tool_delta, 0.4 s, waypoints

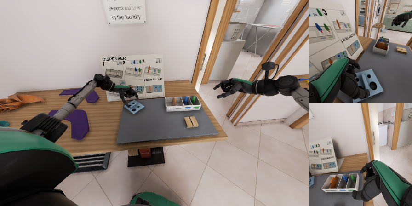R 320 325 436, -75 65 14, 18 0 98, 39, tips 15 10 125, 15 84 126, 6 44 74, -10 40 66, -22 39 59. L -157 429 502, 46 79 -42, -68 1 -73, 46, tips 15 -5 124, 15 -89 126, 6 -44 74, -10 -40 66, -22 -39 60. Base. Head 21 38. Camera 489, -2 67 74, 100 3 0

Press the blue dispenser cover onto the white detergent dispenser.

R499500500500499499499t500500500m500500500r500500500l500500500 L497502520500500500499t500500500i500501500m500500500r500499499l500500500 B500500500
